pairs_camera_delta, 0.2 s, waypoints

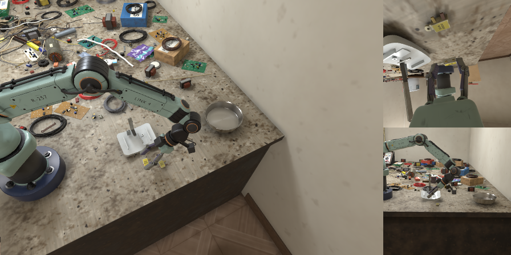R -141 98 686, -71 56 43, 35 81 -47, 41. Camera 681, 5 -60 -80

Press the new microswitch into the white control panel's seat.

position x=+0 y=-53 z=+40 rotation rx=+5.8 ry=-4.5 rz=-2.5 grip=-10
